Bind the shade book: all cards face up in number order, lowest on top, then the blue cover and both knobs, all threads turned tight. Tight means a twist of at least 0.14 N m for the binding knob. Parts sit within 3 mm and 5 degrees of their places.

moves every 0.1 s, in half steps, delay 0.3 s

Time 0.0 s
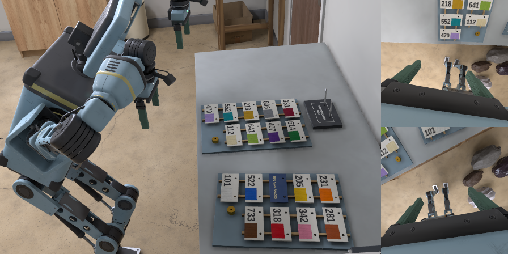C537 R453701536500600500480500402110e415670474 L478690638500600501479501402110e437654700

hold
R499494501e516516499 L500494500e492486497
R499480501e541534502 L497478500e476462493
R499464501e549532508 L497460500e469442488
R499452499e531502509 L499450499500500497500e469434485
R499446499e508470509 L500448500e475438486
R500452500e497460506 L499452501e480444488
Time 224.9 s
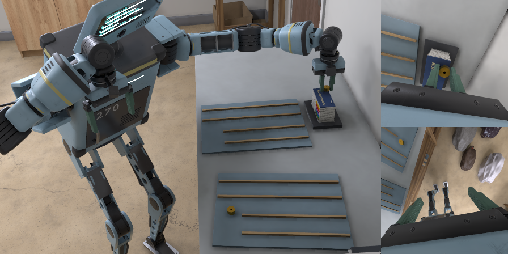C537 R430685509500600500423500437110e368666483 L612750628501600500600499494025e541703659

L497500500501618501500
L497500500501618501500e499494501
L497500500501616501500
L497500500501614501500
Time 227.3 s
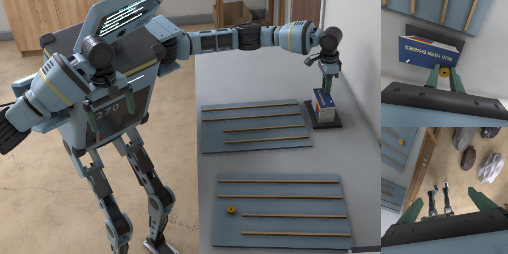C537 R430685509500600500423500437110e368666483 L612750628500600500499500600025e541701660

hold
hold
L500500500500500500510
L500500500500500500507
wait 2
L500500500500496500500
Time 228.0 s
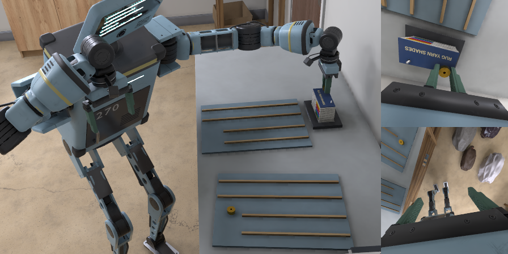C537 R430685509500600500423500437110e368666483 L612750628500600500500500600032e541701659

L500500500500460500500
L500500500500416500500
L500500500500392500500
L500500500500386500500
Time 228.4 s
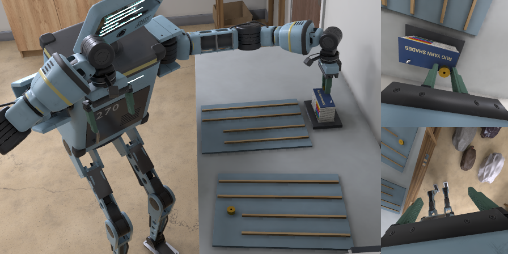C537 R430685509500600500423500437110e368666483 L612750628500600500479500598032e541701659

L500500500500384500500
L500500500500386500500
L500500500500386500500e500496500
L499500501500386500500
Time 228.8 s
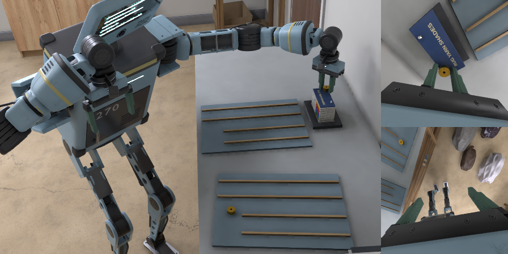C537 R430685509500600500423500437110e368666483 L612750628501600500418500558032e541702659

L499498501500384500500
L500500500499386501500
L500502500499386501500
L500502500500386500500
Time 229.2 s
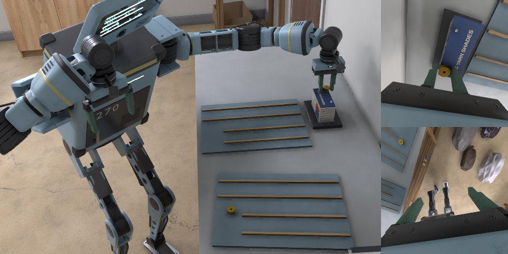C537 R430685509500600500423500437110e368666483 L611750629500600500403501476032e541702659

L500500500500384500500e499500501
L500500500500386500500
L500498500500386500500
L500500500500386500500
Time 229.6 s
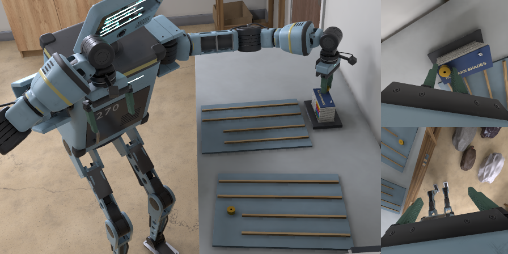C537 R430685509500600500423500437110e368666483 L611750628500600500455500411032e541703659

L500500500500386500500e499500501
L500500500500386500500
L500500500500384500500
L500500500500384500500
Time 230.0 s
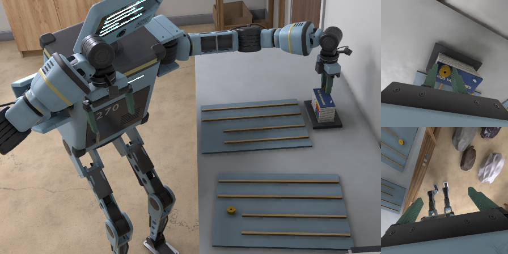C537 R430685509500600500423500437110e368666483 L611750628500600500537500407032e541703658

L500500500500386500500e499500501
L500500500500390500500
L500500500500424500500
L500502500500468500500
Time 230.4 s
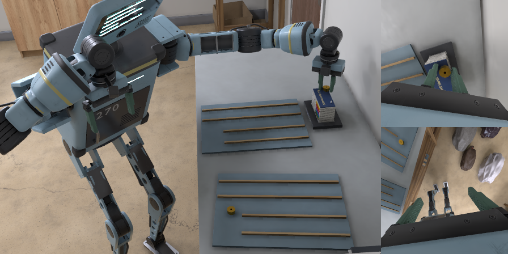C537 R430685509500600500423500437110e368666483 L612750628500600500595500468032e541704658

hold
hold
L500498500501502499486
hold
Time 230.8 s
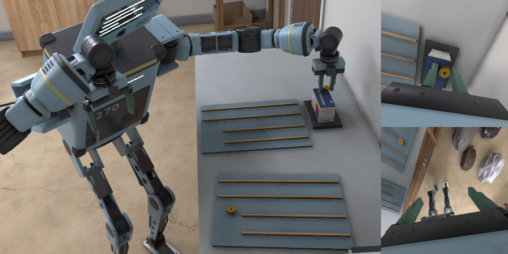C537 R430685509500600500423500437110e368666483 L612750628500600500600500502032e541704658

hold
hold
L497500500500504500500
L497500500500536500504
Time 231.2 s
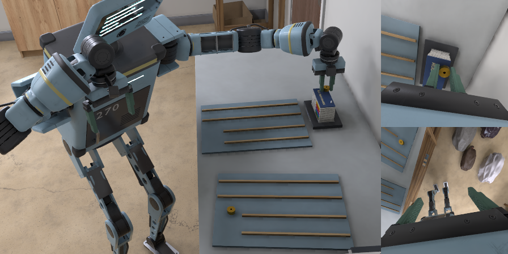C537 R430685509500600500423500437110e368666483 L612750628500600500600500501025e541704658

L497500500500578500500
L497500500500602500500
L497500500501610501500e501490501
L497500500501610501500
L497500500500610500500
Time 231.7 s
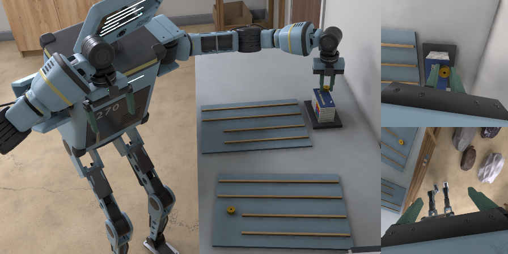C537 R431685509500600500423500437110e368666483 L612750628501600500589499455025e541704659

L497500500501608501500
L497500500501610501500
L497500500501610501500
L497500500501610501500
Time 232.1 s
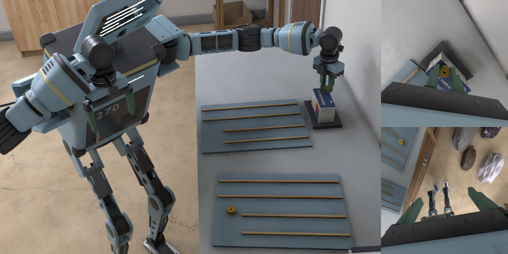C537 R431685509500600500423500437110e368666483 L612750628501600500539499408025e541703659

L497500503501610501500
L497500503501608501500
L497500503503610500500
L499500501503610500500e499494501
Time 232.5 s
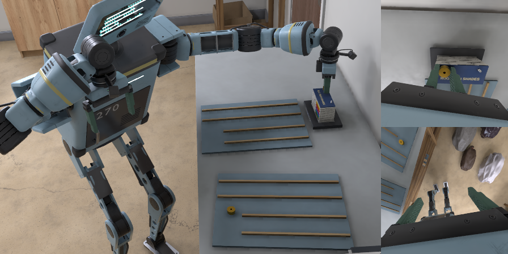C537 R430685509500600500423500437110e368666483 L612750628500600499451500413025e541703659

L499500501501610501500
L499500501500608500500
L499500501501608499500
L499500501501608499500
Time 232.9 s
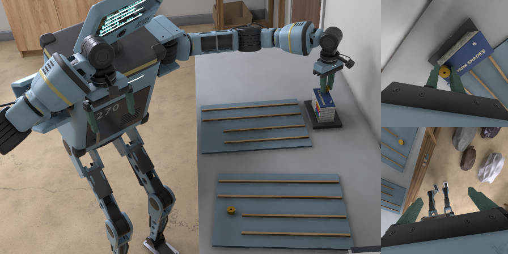C537 R430685509500600500423500437110e368666483 L612750628500600500403500476025e541702659

L499500501500608500500
L499500501501610501500e499490501
L500500503501608499500
L500500503500604500500
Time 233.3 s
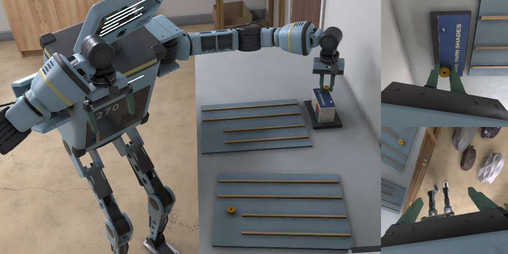C537 R430685509500600500423500437110e368666483 L612750628500600500410500544025e541702659

L500500503501572501500
L499500501500530500500
hold
hold
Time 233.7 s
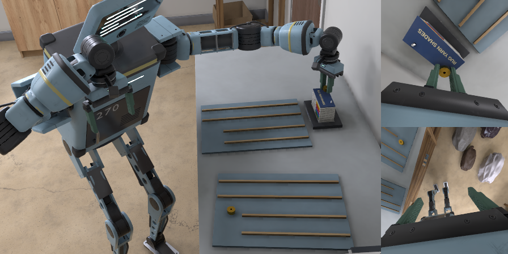C537 R430685509500600500423500437110e368666483 L612750628500600500470500595025e541701659

L499500501500500500490
hold
L499500501500502500500
L499500501500510500500
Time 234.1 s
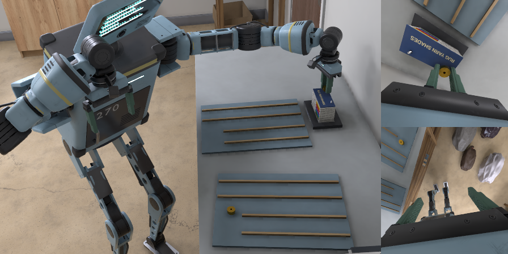C537 R430685509500600500423500437110e368666483 L612750628500600500472500596025e541701659

L499500501500520500500
L499500501500526500500
L499500501500526500500
L499500501500518500500
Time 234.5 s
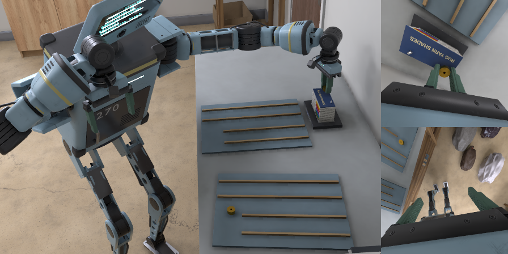C537 R430685509500600500423500437110e368666483 L612750628500600500477500597024e541701659

hold
hold
L499500501500500500516
hold
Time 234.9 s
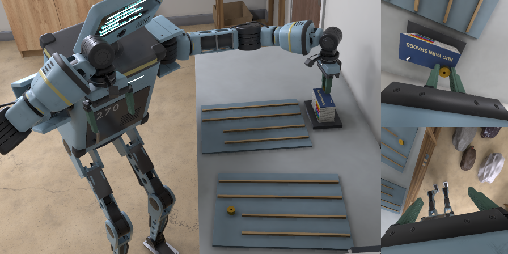C537 R430685509500600500423500437110e368666483 L612750628500600500492500600024e541701660

hold
hold
L501498499
L492484486500498500500
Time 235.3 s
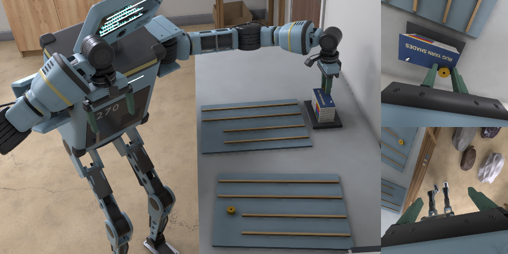C537 R430685509500600500423500437110e368666483 L611750629500600500492500600040e541701660

L478466469500494500500
L458472446500484500500
L440492422500474500500
L432514410501466501500
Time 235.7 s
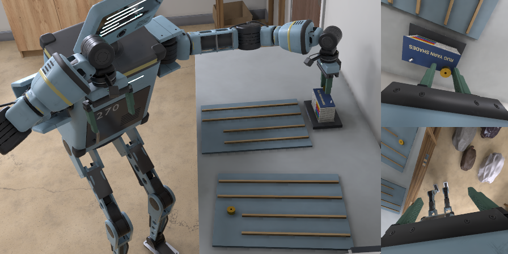C537 R431685510500600500423500437110e368666483 L608746625500600500488500599042e541701660

L433526412499460501500
L435536416499456501500e500510492
L434542419500456500500e502512484
L436538417500460500500
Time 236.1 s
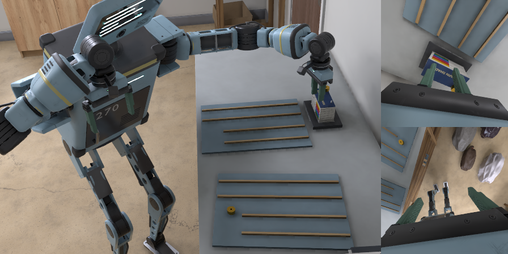C537 R430685509500600500423500437110e368666483 L596748608501600500466500594040e540703661

L435534416499462501500
L436524417499456501500
L439516420500446500500
L440510422500436500500
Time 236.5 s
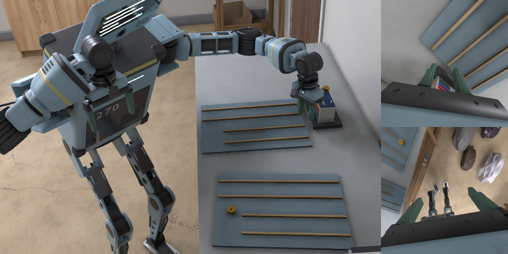C537 R430685509500600500423500437110e368666483 L580757588500600500436500577040e541707656

L437504421499430501500
L436502417500432500500e501510441
L433502414500436500500
L430502411500438500500
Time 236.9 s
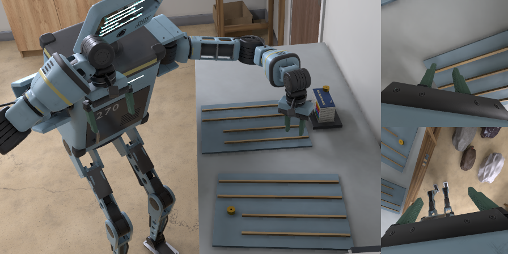C537 R430685509500600500423500437110e368666483 L567759571500600500408500539040e542711645

L430502411500438500500
L432502413500438500500
L430500411499440501500
L430500411499442499500e476506418
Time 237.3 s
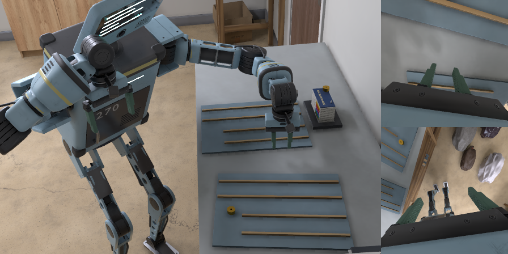C537 R430685509500600500423500437110e368666483 L554759554500600501400500500040e541714629

L430502411499444499500e471502416
L432502413500446500500
L432504413500448500500
L430502411499452499500
